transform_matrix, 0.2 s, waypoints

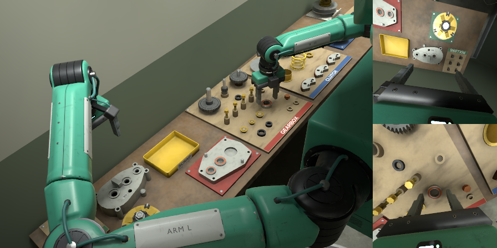R 492 -297 36, 0 0 -100, -47 -88 0, 58. L 597 347 263, 1 -1 -100, 0 100 -1, 110. Base. Camera -32 628 880, 54 -51 -67, -75 -66 -10
right matrix: 0.881 -0.472 -0.003 0.492 -0.472 -0.881 -0.001 -0.297 -0.002 0.002 -1.000 0.036; gripper: 0.058
left matrix: -1.000 0.002 0.008 0.597 0.002 1.000 -0.007 0.347 -0.008 -0.007 -1.000 0.263; gripper: 0.110
base: 0.000 0.000 0.000

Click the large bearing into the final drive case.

right matrix: 0.881 -0.472 -0.002 0.492 -0.472 -0.881 0.008 -0.297 -0.005 -0.006 -1.000 0.023
